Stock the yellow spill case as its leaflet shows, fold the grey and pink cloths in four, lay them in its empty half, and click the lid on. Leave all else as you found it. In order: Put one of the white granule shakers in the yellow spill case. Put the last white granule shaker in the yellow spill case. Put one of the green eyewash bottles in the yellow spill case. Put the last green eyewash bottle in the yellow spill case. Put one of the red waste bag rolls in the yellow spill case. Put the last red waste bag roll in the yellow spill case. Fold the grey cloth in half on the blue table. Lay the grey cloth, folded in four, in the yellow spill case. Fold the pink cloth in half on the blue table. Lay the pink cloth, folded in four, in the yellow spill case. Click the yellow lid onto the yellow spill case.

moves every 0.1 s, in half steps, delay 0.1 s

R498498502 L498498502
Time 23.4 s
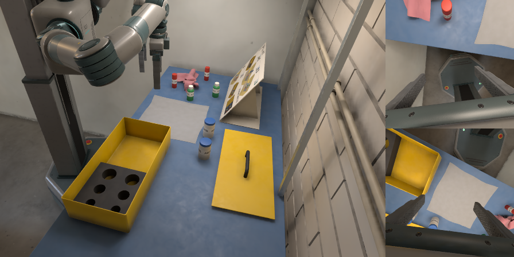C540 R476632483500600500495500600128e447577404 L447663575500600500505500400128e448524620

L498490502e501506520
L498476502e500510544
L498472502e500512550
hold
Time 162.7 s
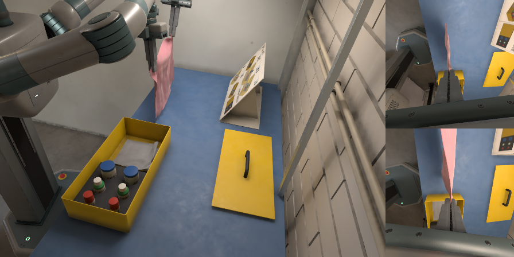C540 R472619479506598483593489465002e454559407 L487608538489589456598504482002e418563604

R492462481480484528500e478462548 L502530514484512496500
R494466481483484524500e480468546 L502528512486512496500
R494476487488488517500e486480534 L501518510
L498508504496504500500
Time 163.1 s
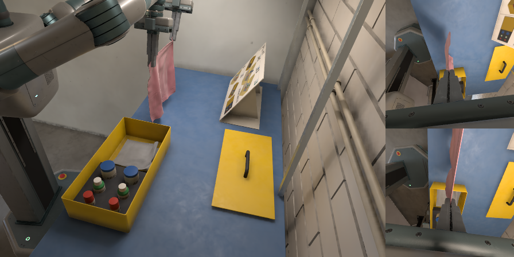C540 R471614477493596473597500474002e450553414 L487613541487586450597500475002e418568607

hold
hold
hold
hold
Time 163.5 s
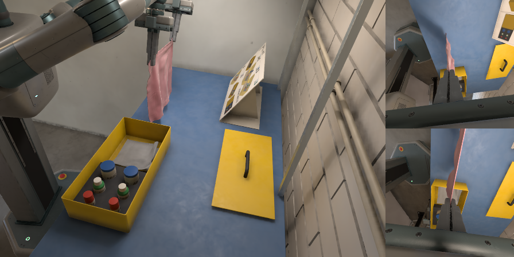C540 R471613477492596472597501475002e450552414 L487614540487585449597500475002e418569607

hold
hold
hold
hold
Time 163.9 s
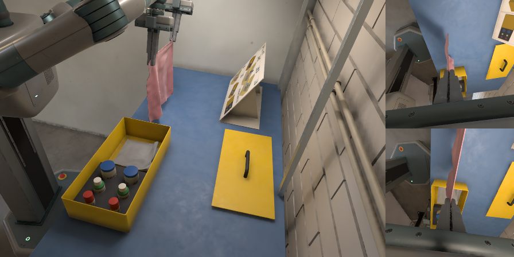C540 R471613477492596472597501475002e450552415 L487614541487585449597500475002e418569607

hold
hold
hold
hold
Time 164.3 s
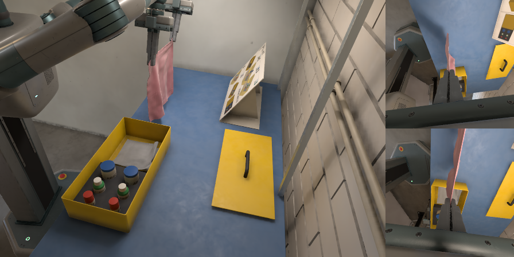C540 R471613477492596472597501475002e450552415 L487614541487585449597500475002e418569607

hold
hold
hold
hold
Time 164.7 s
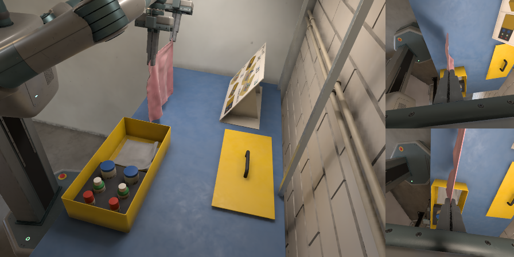C540 R471613477492596472597501475002e450552415 L487614541487585449597500475002e418569607

hold
hold
hold
hold
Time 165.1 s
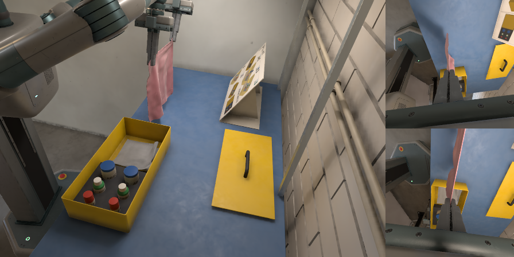C540 R471613477492596472597501475002e450552415 L487614541487585449597500475002e418569607

hold
hold
R505520495e501502504 L504518499
R511542493e501502504 L511538495
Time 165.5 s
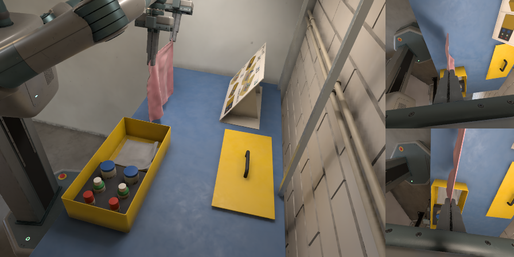C540 R471614477492596472597501475002e449552415 L488614541487585449597500475002e418569607

R526562489e510518501 L525558493
R538568487502502498500e519534496 L538566489
R549570482504500499500e523546493 L548568486
R557566479 L557566483
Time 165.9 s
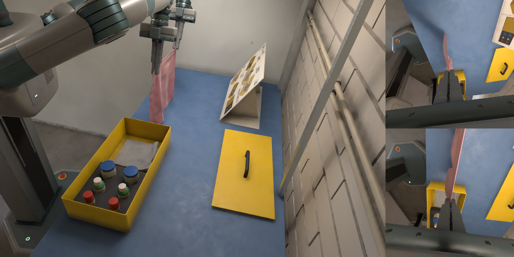C540 R477625475492596472597501475002e452556414 L493625539487585449597500475002e423572604

R561564479504500497500 L561562481e556518459
R563560480504500497500 L563558482e558518455
R563560480504500497500 L565558482e559520451
R565560478504500497500 L567556482
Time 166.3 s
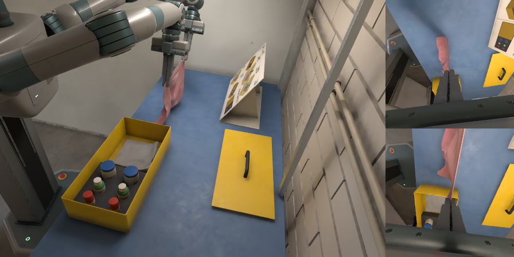C540 R488636473493597475597501475002e455564413 L504636536486585449597500475002e432575598

R565560478504500497500 L567556482
R567560478504500497500 L567556482
R567558476504500497500 L565556480
R565558478504500499500 L565556480
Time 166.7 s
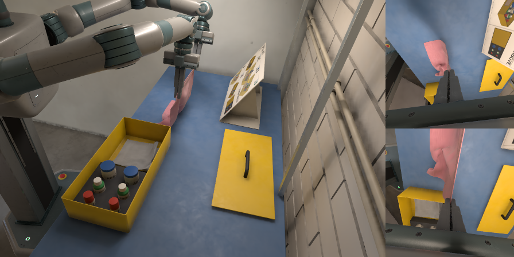C540 R500646469494597477597501475002e458572413 L516646533486585449597500475002e443581588

R565558478504500497500 L565556482
R563558478504500497500 L565556482
R559552479504500497500 L561550483
R551546482 L550542484
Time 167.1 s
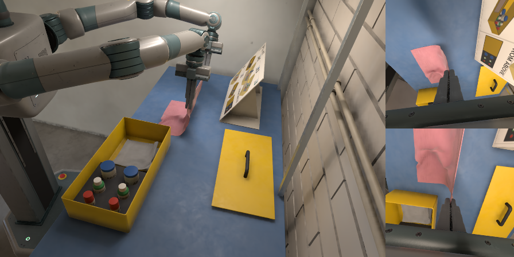C540 R511656466494598480597501475002e460581415 L528656530486585449597500475002e453589576

R532528486 L532526490
R513514492
hold
hold
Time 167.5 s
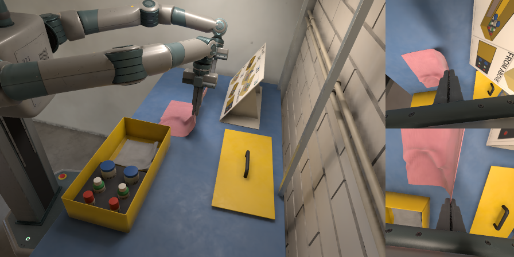C540 R516659465495598481597500475002e460584417 L533660529487585449597500475002e456593571

hold
hold
R482506500497502494500 L479504503501500492500
R463512503492502487500 L461510507500500484500
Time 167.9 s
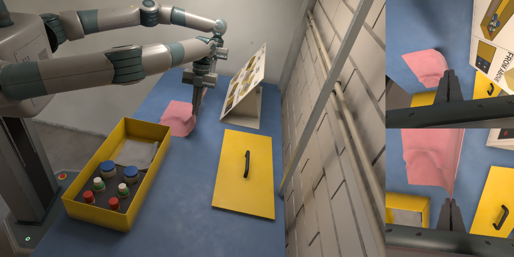C540 R515660465495598480597500475002e460584416 L532660529488585449597499475002e455592572

R443516507487502478500 L440514515499498476500
R430518509483502474500 L426514515498498471500e410484622
R424524511481502471500 L417520516496498467500
R420532510482502469500 L414528513497500463500
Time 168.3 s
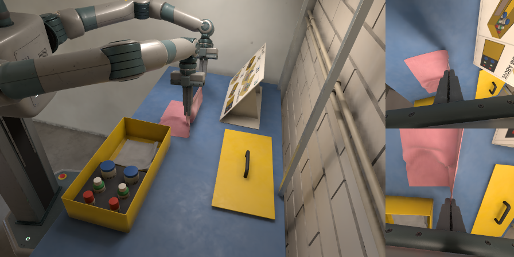C540 R505663467509595471595483475002e459578413 L521663531502586448596483476002e440589593

R416542512482502467500 L412540513497500461500
R418552512486502466500 L412548511495498461500
R422556512488500466500e491496553 L414554509495498463500
R428558511492500471500 L420556508496498469500
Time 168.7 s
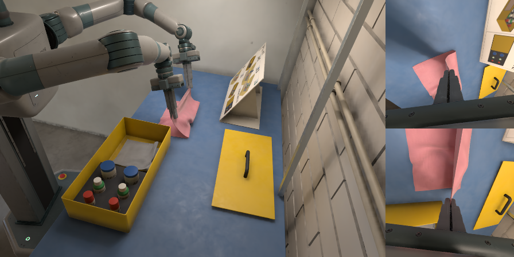C540 R491672470528588462589462477002e458575419 L507672534522582447589462477002e421593611

R436556510493500475500 L431552505497500473500
R444554509495500479500e498538546 L437550504497500477500e443524537
R451552508496500481500e506562533 L443550503496500481500
R455548508496500483500e509576523 L449546502498498484500
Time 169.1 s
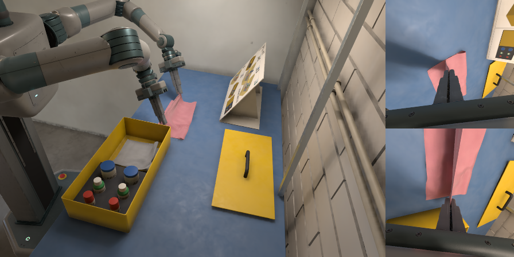C540 R481682472540582459583449479002e457580428 L496682535534577446583448478002e409598618

R463538507498500488500e510576513 L460538501498498488500
R475524505 L474522501
hold
R496502500500500498500 L494500497
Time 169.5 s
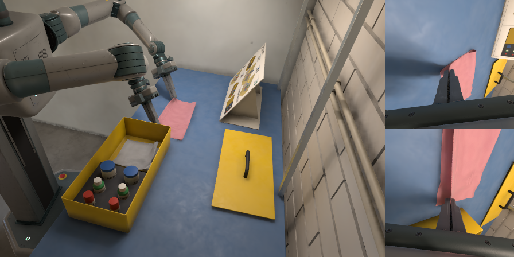C540 R476687473544579458580444479002e459589429 L491687536539574445580443480002e405600620

hold
hold
hold
R498496498500500500520 L498498498500500498520
hold
